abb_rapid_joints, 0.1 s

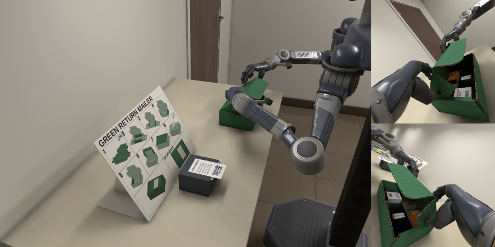R joints 76 61 -97 110 107 -29 -43, 467 -99 129, 29 54 -79, 51 61 60, 51, tips 16 13 124, 24 79 125, 6 79 125, -10 41 66, -21 39 59. L joints 78 59 -94 108 112 -37 -54, 460 112 123, 29 -51 -81, -42 69 -59, 43, tips 14 -20 124, 23 -82 126, 6 -74 125, -9 -40 59, -22 -41 53. Torso joints 566. Base. Camera 102 1275 742, 40 -76 -51, -89 -46 -2
T_ROB_R: MoveAbsJ [76.3,61.2,-96.8,110.1,107.5,-28.9,-43.1], vmax, fine, tool0;
T_ROB_R: g_MoveTo 51.5;
T_ROB_R: Set_thumb [16.2,12.7,124.4];
T_ROB_R: Set_index [23.7,79.2,125.1];
T_ROB_R: Set_middle [6.4,79.3,125.2];
T_ROB_R: Set_ring [-9.6,40.5,65.9];
T_ROB_R: Set_little [-21.5,39.2,59.2];
T_ROB_L: MoveAbsJ [77.9,59.5,-94.3,108.2,111.6,-37.0,-53.8], vmax, fine, tool0;
T_ROB_L: g_MoveTo 43.2;
T_ROB_L: Set_thumb [14.4,-19.9,124.0];
T_ROB_L: Set_index [23.4,-82.0,125.6];
T_ROB_L: Set_middle [6.3,-74.2,124.6];
T_ROB_L: Set_ring [-9.2,-40.3,58.6];
T_ROB_L: Set_little [-21.8,-40.8,52.5];
Set_torso [566.2];
Set_base [0.0,0.0,0.0];

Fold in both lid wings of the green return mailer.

T_ROB_R: MoveAbsJ [75.1,59.7,-93.8,107.1,111.0,-37.3,-54.2], vmax, fine, tool0;
T_ROB_R: g_MoveTo 55.8;
T_ROB_R: Set_thumb [17.4,10.5,124.3];
T_ROB_R: Set_index [23.7,81.3,125.1];
T_ROB_R: Set_middle [6.4,81.5,125.2];
T_ROB_R: Set_ring [-9.6,40.5,66.0];
T_ROB_R: Set_little [-21.3,39.2,59.3];
T_ROB_L: MoveAbsJ [74.3,62.4,-92.5,105.4,113.4,-42.5,-59.3], vmax, fine, tool0;
T_ROB_L: g_MoveTo 53.7;
T_ROB_L: Set_thumb [14.4,-12.9,124.0];
T_ROB_L: Set_index [23.4,-86.0,125.6];
T_ROB_L: Set_middle [6.3,-82.2,124.6];
T_ROB_L: Set_ring [-9.2,-40.3,60.6];
T_ROB_L: Set_little [-20.8,-39.8,54.5];
Set_torso [567.5];
Set_base [-0.1,0.0,0.0];
